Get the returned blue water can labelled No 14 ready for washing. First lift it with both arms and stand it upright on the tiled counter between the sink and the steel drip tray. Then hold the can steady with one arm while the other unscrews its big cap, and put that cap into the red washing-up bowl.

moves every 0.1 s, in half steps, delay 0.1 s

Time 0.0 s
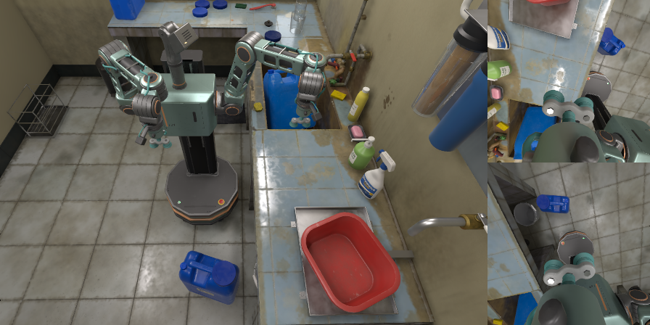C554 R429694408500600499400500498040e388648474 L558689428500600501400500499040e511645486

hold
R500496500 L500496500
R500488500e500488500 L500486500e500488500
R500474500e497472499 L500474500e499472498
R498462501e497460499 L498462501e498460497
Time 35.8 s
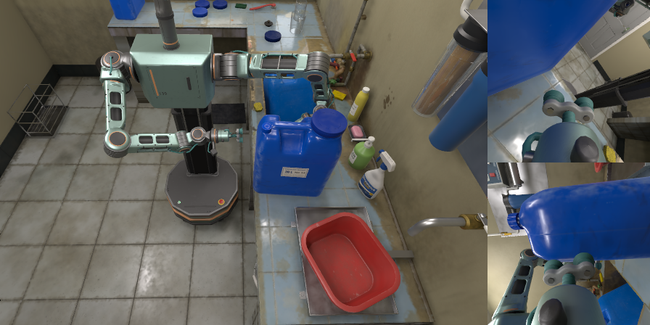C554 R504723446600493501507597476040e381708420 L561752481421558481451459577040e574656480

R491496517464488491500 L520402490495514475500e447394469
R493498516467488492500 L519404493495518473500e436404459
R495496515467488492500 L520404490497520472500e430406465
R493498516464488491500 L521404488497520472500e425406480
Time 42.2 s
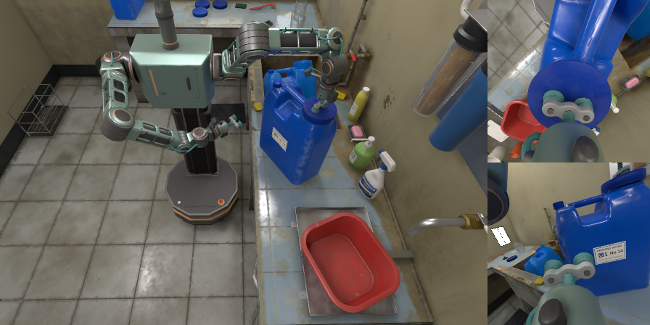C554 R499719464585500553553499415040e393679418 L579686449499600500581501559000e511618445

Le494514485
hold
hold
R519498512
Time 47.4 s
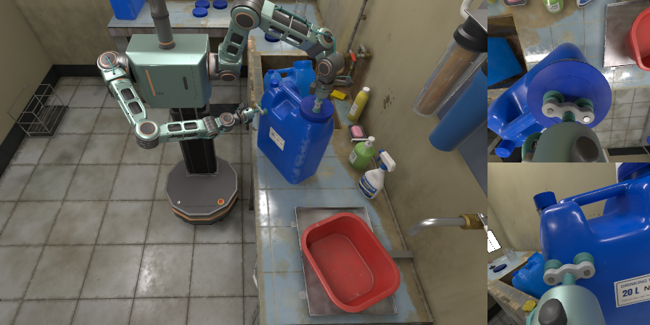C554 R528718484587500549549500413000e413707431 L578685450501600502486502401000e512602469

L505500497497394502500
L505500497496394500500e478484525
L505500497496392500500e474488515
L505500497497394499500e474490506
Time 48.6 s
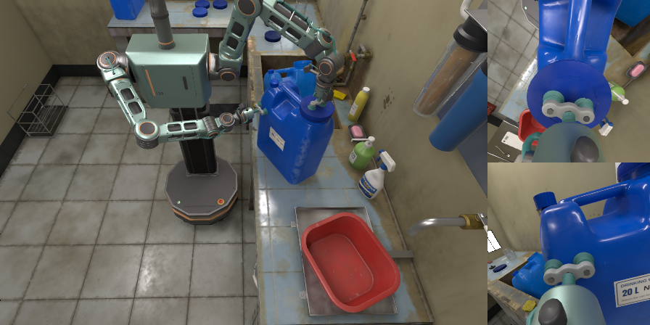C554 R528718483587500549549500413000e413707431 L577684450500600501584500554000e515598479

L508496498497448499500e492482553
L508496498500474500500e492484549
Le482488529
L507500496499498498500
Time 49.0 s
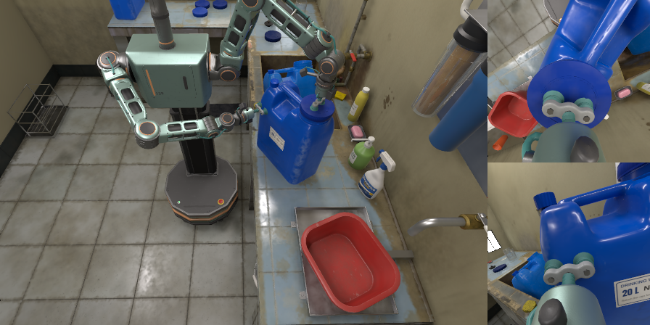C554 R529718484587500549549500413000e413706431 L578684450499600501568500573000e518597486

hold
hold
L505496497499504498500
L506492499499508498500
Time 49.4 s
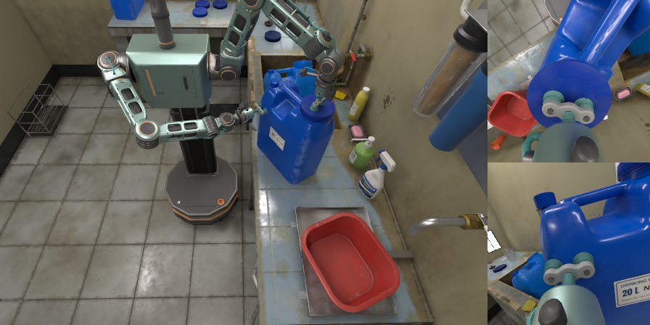C554 R528718484587500549549500413000e412707431 L578684450500600501568500573000e518597487

R501504502 L504488500499512498500
L503480501499516498500
L503474501500518500500
L505472501500518500500e462490502
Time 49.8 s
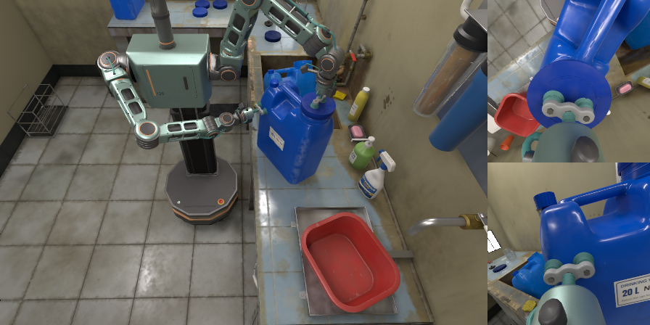C554 R528719484587500549549500413000e412707431 L578679450500600500575499566000e516596487

L504482500500514500500
hold
L503502501
hold
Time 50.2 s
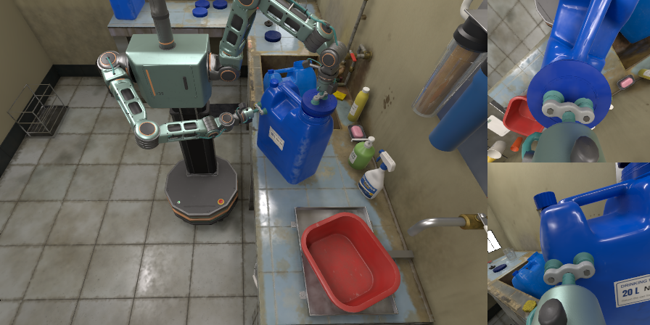C554 R528719484587500549549500413000e412707431 L578677450501600501579499562000e515596486

hold
hold
L506504499
L506506499
hold
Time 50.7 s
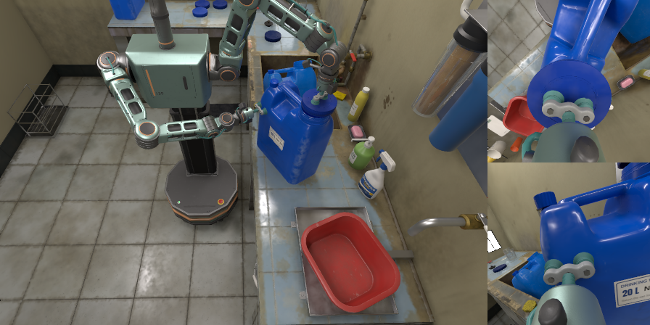C554 R528719484587500549549500413000e413707431 L578677450500600500579499562000e515596486

L504502500
hold
hold
R502502499500498500530 L506496490
L508488479
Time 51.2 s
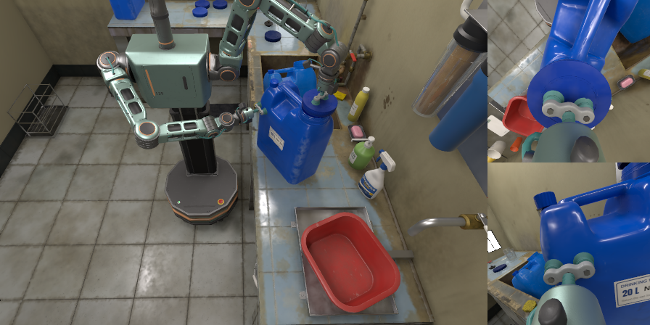C554 R528719484587500549549500413000e413707431 L578677450500600500579499562000e516596486

L512484462499504498500
L518484448498510497500
R492502495 L518484429498516492500
R472498489500500500500 L509480413497522488500
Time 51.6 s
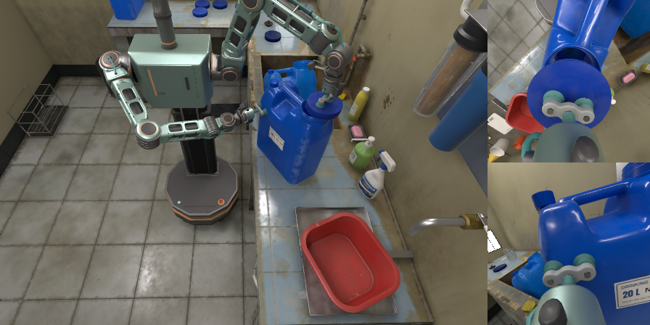C554 R530719484587500549549500413040e410706430 L584675441501600500582499558000e516597483

R447494478 L503484400497528483500
R435496469 L510498396496530481500
R432502459e428496469 L525518397496532481500
R429504456e416496469 L532532397497534483500
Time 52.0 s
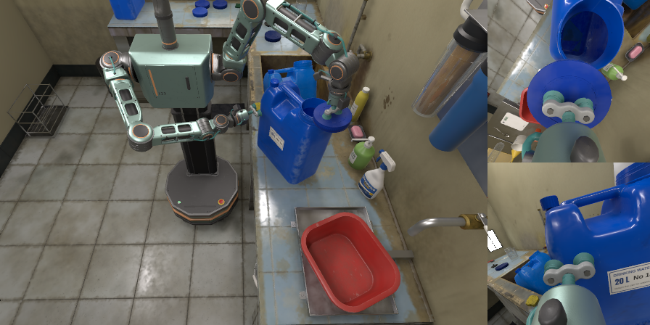C554 R518718479587500549549500413040e399705424 L584673420513599497591489540000e518602470

R424504455e411492472 L527540398497534483500
R418500453e408488475 L518544398497534483500
R419498458 L507548403495534484500
R426500462 L504554405495534484500
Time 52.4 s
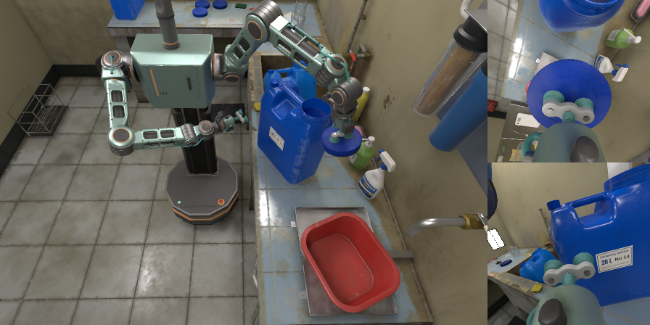C554 R502719469587500549549500413040e380703419 L590681398523597491596479517000e520612456

R445500470 L509560409494534482500e503556435
R463502478 L514566410495534484500
R486502488 L517570411495534484500
R504504495 L521574413494534485500
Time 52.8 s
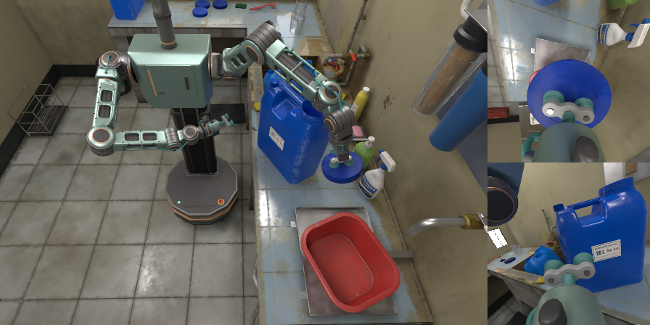C554 R489718463587500549549500413040e371701417 L588692379531593482594467493000e522625443

L524574416494534485500
L528574418494534485500
L529572420491534485500
L528570418491534485500
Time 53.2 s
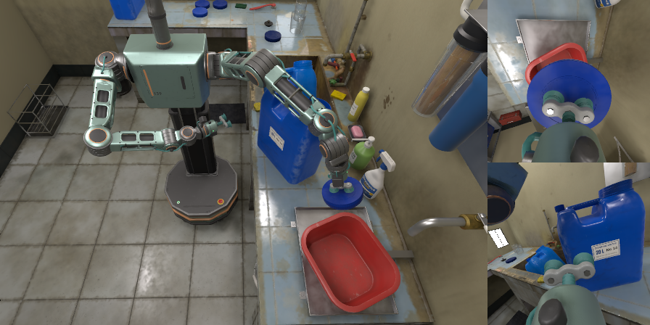C554 R488718463587500549549500413040e374701418 L589705361536589471586456472000e528641434

L526564419494530485500
L523560421495524487500
L518552429495516491500
L512544437497510495500
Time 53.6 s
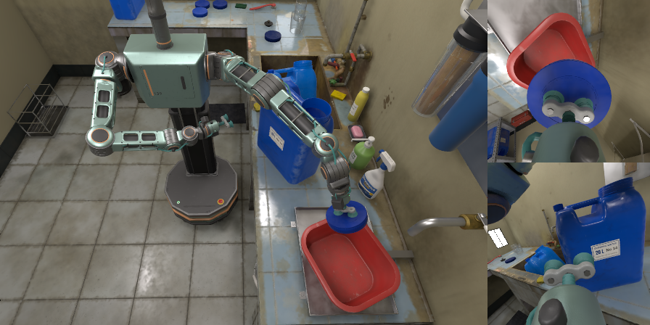C554 R490719463587500549549500413040e375701418 L594718346538584460574447458000e534661429

L505534450498506497500
L501526462
L496514474e502548496
L491504485499500498500e502532499
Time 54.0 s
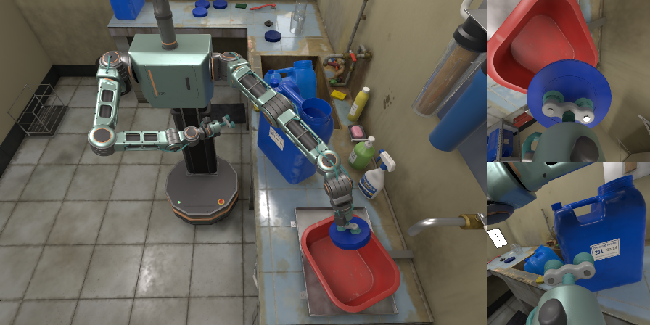C554 R492719463587501549549500413040e371701417 L596726337537583458572446456000e537676429

L489496493e503520501
hold
L505502501
L513506502
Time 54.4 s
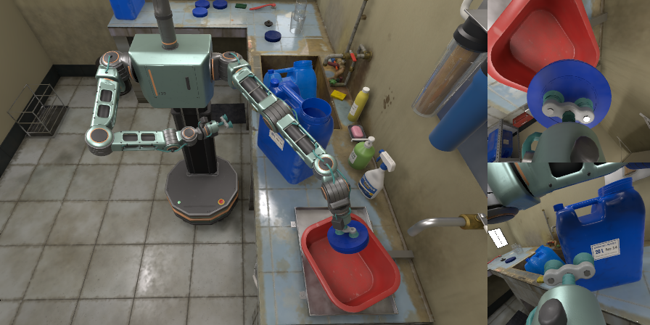C554 R489718463587500549549500413040e370701417 L593725336538582458571445456000e537679429

R513504499
hold
hold
hold
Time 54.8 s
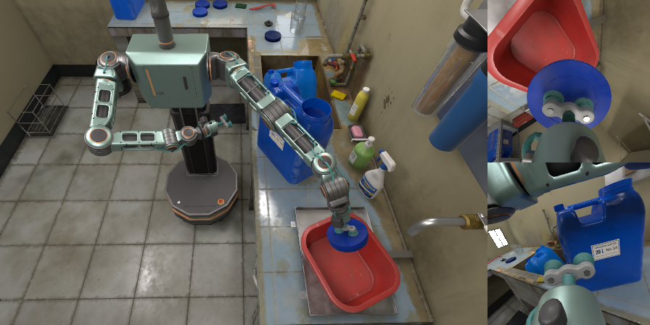C554 R489718463587500549549500413040e372701417 L594725337538582458571445457000e539679429

R506504499
R503504498
R501504497
hold
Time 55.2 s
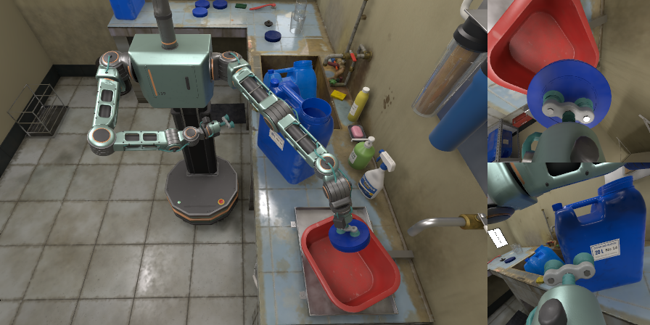C554 R492719463587501549549500413040e372701417 L596726337537583458572445457000e538679429

hold
R496498500
hold
R506502499 L505504501
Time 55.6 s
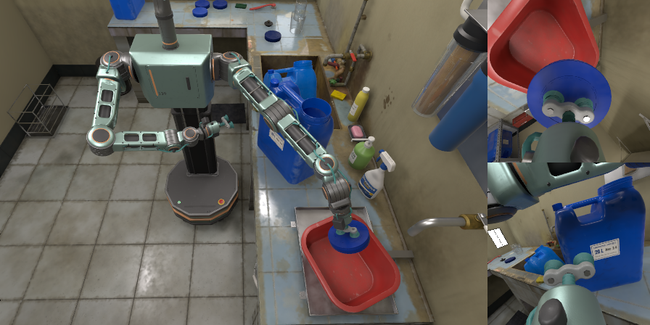C554 R490719463587500549549500413040e371701417 L594725336538582458571445456000e537678429

R509510499e498510501 L510514501e500502500
R509520499e496520500 L511524498e497514499
R507532500e493530500 L510536497e496526498
R506540499e490538499 L509542495e493532497
